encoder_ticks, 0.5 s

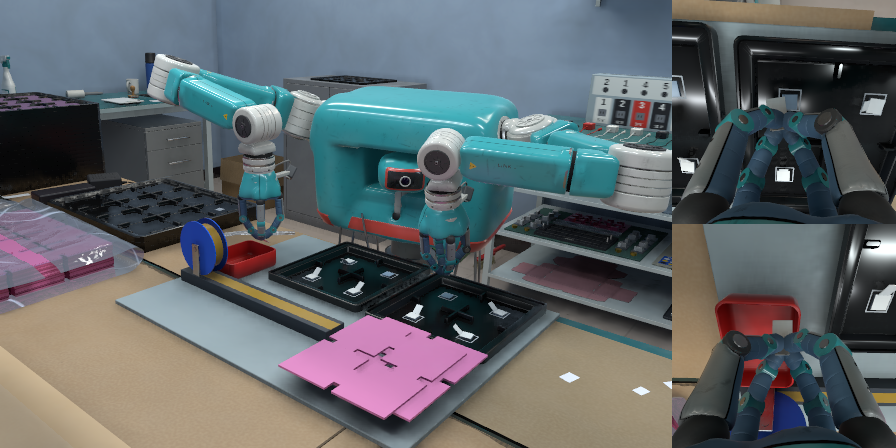R joints 105 58 -87 119 104 -78 44, 394 -151 830, -3 1 -100, 80 60 -2, 2, tips 0 -9 121, 8 0 121, 0 6 123, -6 0 123. L joints 82 63 -63 127 105 -95 31, 333 204 818, -21 2 -98, -61 78 15, 0, tips 0 6 120, 8 0 121, 0 -7 123, -5 0 123. Torso joints 274. Base. Camera 1293 535 1219, -82 -48 -31, -51 86 2
3243,2703,1061,3403,3233,1166,2547,2,0,-9,121,8,0,121,0,6,123,-6,0,123,2975,2762,1329,3494,3245,966,2399,0,0,6,120,8,0,121,0,-7,123,-5,0,123,274,0,0,2048

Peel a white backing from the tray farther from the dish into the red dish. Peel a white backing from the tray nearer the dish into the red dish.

3212,2735,1017,3412,3173,1204,2523,0,0,-7,120,1,0,117,0,-3,118,3,0,117,3011,2631,1331,3430,3221,982,2369,0,0,0,117,-4,0,114,0,10,113,11,0,113,273,0,0,2048
